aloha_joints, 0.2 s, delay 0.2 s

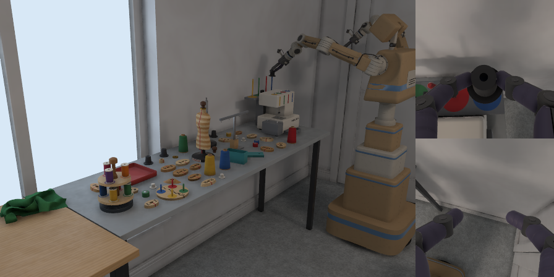R joints 142 54 -99 104 -77 10 -140, 490 -316 487, 68 19 -71, 26 -96 0, 47, tips 0 -32 146, 0 32 147. L joints 115 17 -115 49 -54 2 -142, 702 281 366, 71 3 -70, 3 -100 -1, 21, tips 0 18 145, 0 -19 146. Torso joints 483. Base. Camera -794 2588 721, 64 -70 -30, -74 -68 0
[2.009, 0.294, -2.002, 0.851, -0.946, 0.030, -2.472, 0.16, 0.000, 0.018, 0.145, 0.000, -0.019, 0.146, 2.479, 0.934, -1.719, 1.815, -1.353, 0.169, -2.440, 0.38, 0.000, -0.032, 0.146, 0.000, 0.032, 0.147, 0.483, 0.000, 0.000, 0.000]

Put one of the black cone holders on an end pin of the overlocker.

[1.997, 0.303, -2.000, 0.869, -0.935, 0.014, -2.466, 0.05, 0.000, -0.006, 0.134, 0.000, 0.018, 0.125, 2.479, 0.934, -1.719, 1.815, -1.353, 0.168, -2.439, 0.38, 0.000, -0.032, 0.146, 0.000, 0.032, 0.147, 0.483, 0.000, 0.000, 0.000]
